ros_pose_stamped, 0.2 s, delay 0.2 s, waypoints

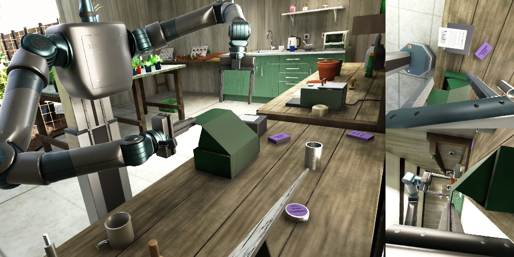R 541 6 168, 0 100 0, -1 0 -100, 2. L 586 237 191, -5 -10 -99, 93 35 -8, 102. Base. Camera 1081 -648 449, -60 73 -34, 79 61 -9
right_pose: {position: {x: 0.5407, y: 0.0058, z: 0.1682}, orientation: {x: -0.706, y: 0.003, z: 0.004, w: 0.708}}
right_gripper: {position: 0.0021}
left_pose: {position: {x: 0.5858, y: 0.2365, z: 0.1914}, orientation: {x: 0.569, y: 0.820, z: -0.056, w: 0.009}}
left_gripper: {position: 0.1022}
base: {forward: 0.0000, left: 0.0000, turn_left: 0.000}

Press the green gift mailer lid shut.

right_pose: {position: {x: 0.5414, y: 0.0059, z: 0.1566}, orientation: {x: -0.704, y: -0.071, z: -0.070, w: 0.704}}
right_gripper: {position: 0.0000}
left_pose: {position: {x: 0.5980, y: 0.2210, z: 0.1939}, orientation: {x: 0.643, y: 0.762, z: -0.065, w: -0.033}}
left_gripper: {position: 0.1117}
base: {forward: 0.0002, left: 0.0005, turn_left: 0.000}
